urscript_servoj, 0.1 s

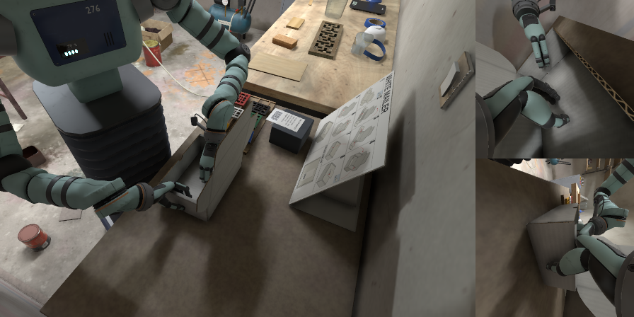R joints 27 16 -27 89 88 -77 -77, 460 -8 32, 50 34 -80, -45 89 9, 4, tips 13 39 104, 18 55 104, 3 56 103. L joints 29 46 -48 111 61 -64 21, 409 120 15, 5 3 -100, -60 80 0, 31, tips 13 -16 104, 18 -59 105, 4 -61 105. Torso joints 324. Base. Camera 819 -175 665, -47 47 -75, 66 75 6
servoj([0.4747, 0.2800, -0.4672, 1.5566, 1.5365, -1.3422, -1.3514]) # right
rq_move(242) # right
set_thumb([0.013, 0.039, 0.104]) # right
set_index([0.018, 0.055, 0.104]) # right
set_middle([0.003, 0.056, 0.103]) # right
servoj([0.5056, 0.7953, -0.8337, 1.9428, 1.0699, -1.1128, 0.3634]) # left
rq_move(157) # left
set_thumb([0.013, -0.016, 0.104]) # left
set_index([0.018, -0.059, 0.105]) # left
set_middle([0.004, -0.061, 0.105]) # left
set_torso([0.324])
set_base([0.000, 0.000, 0.0000])

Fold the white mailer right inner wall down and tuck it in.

servoj([0.4832, 0.2771, -0.4447, 1.5074, 1.6638, -1.3613, -1.4502]) # right
rq_move(255) # right
set_thumb([0.018, 0.073, 0.080]) # right
set_index([0.018, 0.042, 0.099]) # right
set_middle([0.003, 0.054, 0.102]) # right
servoj([0.4866, 0.7883, -0.8364, 1.9238, 1.0467, -1.0786, 0.3386]) # left
rq_move(160) # left
set_thumb([0.015, -0.018, 0.105]) # left
set_index([0.019, -0.062, 0.106]) # left
set_middle([0.004, -0.060, 0.105]) # left
set_base([0.000, 0.000, 0.0003])
